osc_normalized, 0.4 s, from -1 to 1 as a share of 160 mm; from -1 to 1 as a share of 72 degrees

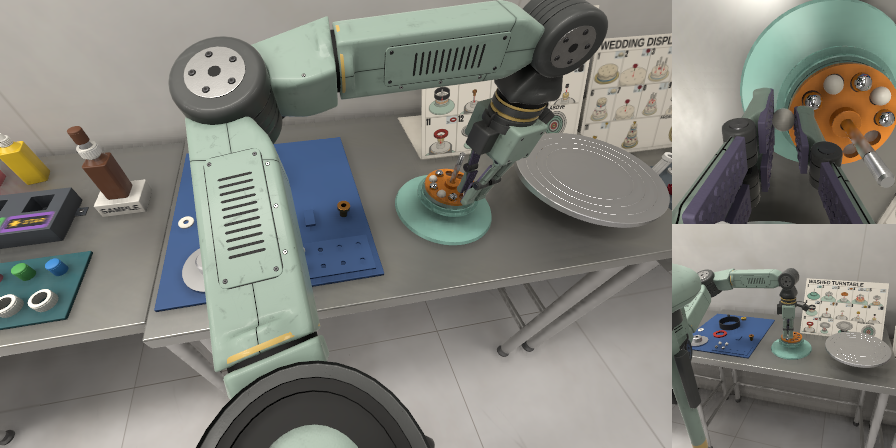R 577 -311 113, 5 2 -100, 97 26 6, 14. Base. Head -10 50. Camera 232 -13 485, 63 -11 -77, -17 -99 0

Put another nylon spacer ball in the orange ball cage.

[0.132, -0.062, -0.135, 0.003, -0.007, 0.029, 0.83, 0.000, 0.000, 0.000, 0.000, 0.000]
